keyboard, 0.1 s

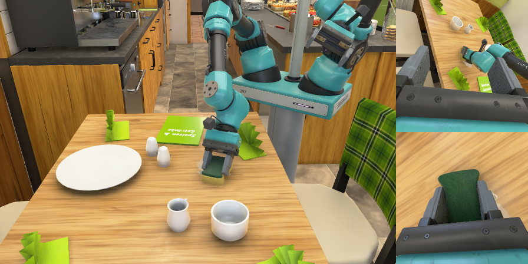R 46 497 755, -27 71 -65, -92 0 38, 47. L 363 214 923, -52 29 -81, -82 -43 37, 94. Camera 1305, 0 45 89, 100 1 0

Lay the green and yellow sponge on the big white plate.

R> a9 w5 x3
